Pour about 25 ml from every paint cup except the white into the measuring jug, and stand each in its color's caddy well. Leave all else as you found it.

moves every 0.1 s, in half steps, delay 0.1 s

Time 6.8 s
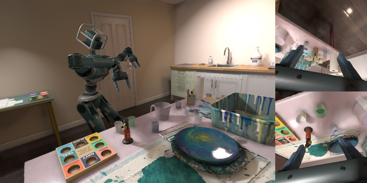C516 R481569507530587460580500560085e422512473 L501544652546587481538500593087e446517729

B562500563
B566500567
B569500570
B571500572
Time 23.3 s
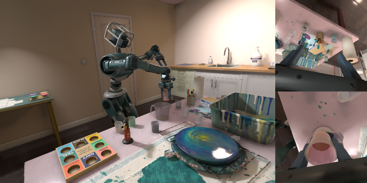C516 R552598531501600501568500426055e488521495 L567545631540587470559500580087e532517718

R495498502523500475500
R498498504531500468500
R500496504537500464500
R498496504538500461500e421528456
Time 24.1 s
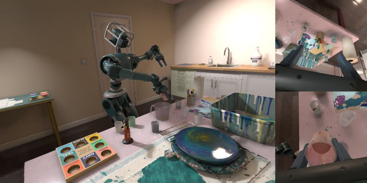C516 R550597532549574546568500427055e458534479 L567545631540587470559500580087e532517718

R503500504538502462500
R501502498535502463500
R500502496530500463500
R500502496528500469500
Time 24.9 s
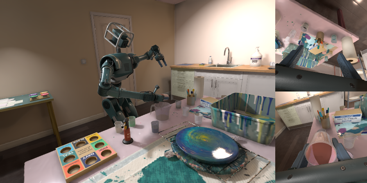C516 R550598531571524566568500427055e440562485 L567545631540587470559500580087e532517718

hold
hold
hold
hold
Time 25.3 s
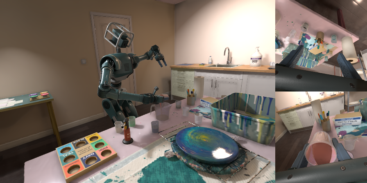C516 R550598531572522566568500426055e440563485 L567545631540587470559500580087e532517718

hold
hold
hold
hold
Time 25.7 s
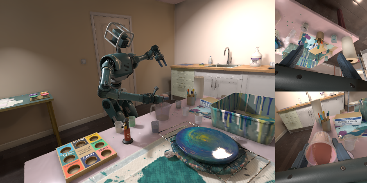C516 R550598531572522566568500427055e440563485 L567545631540587470559500580087e532517718

R500496500504500495500
R498490499511502490500
R495482497517502483500
R494472495519500478500
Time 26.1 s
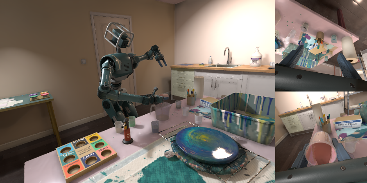C516 R549596531573512567567501426055e438567487 L567545631540587470559500580087e532517718

R495472496518500480500
R498478495513500486500
R499488497506500492500
hold
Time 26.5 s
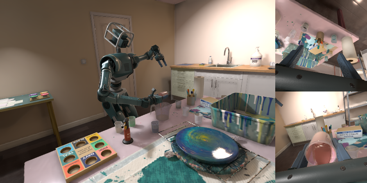C516 R549591530574497568568500426055e436572491 L567545631540587470559500580087e532517718

hold
R500500500
hold
hold
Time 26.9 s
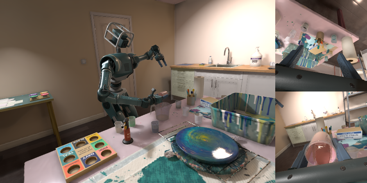C516 R549591530574497567568500426055e436572491 L567545631540587470559500580087e532517718

hold
hold
hold
hold
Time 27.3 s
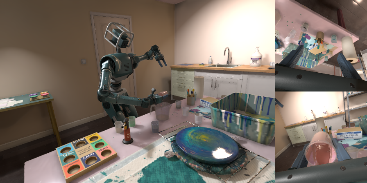C516 R549591530574497568568500426055e436572491 L567545631540587470559500580087e532517718

hold
R498500499
hold
hold
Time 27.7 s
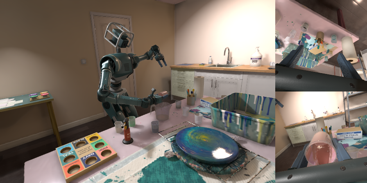C516 R549591530574497568568500426055e436572491 L567545631540587470559500580087e532517718

hold
hold
hold
hold
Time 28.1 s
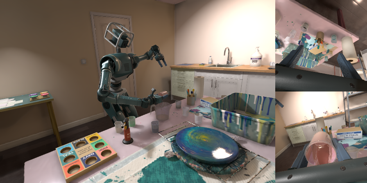C516 R549591530574497568568500426055e436572491 L567545631540587470559500580087e532517718

hold
hold
hold
hold
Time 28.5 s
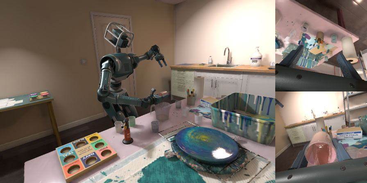C516 R549591530574497568568500426055e436572491 L567545631540587470559500580087e532517718

hold
hold
hold
hold
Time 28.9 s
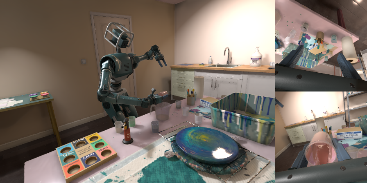C516 R549591530574497568568500426055e436572491 L567545631540587470559500580087e532517718

hold
hold
hold
hold
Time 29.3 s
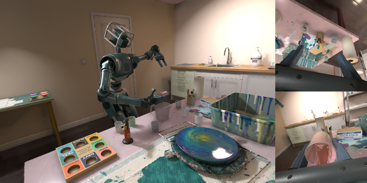C516 R549591530574497568568500426055e436572491 L567545631540587470559500580087e532517718

hold
R502500501
hold
hold
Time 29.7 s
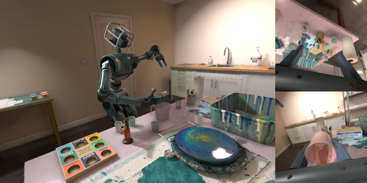C516 R549591530574497568568500426055e436572491 L567545631540587470559500580087e532517718

hold
hold
hold
hold
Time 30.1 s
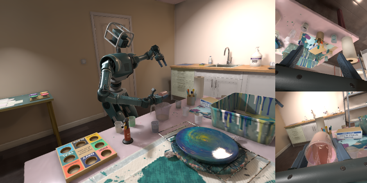C516 R549591530574497568568500426055e436572491 L567545631540587470559500580087e532517718

hold
hold
hold
hold
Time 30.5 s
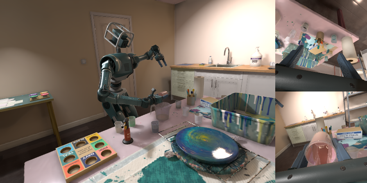C516 R549591530574497568568500426055e436572491 L567545631540587470559500580087e532517718

hold
hold
hold
hold
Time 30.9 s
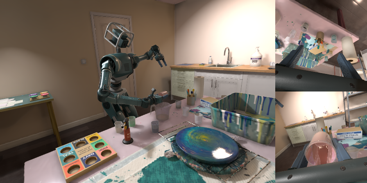C516 R549591530574497568568500426055e436572491 L567545631540587470559500580087e532517718

hold
hold
hold
hold
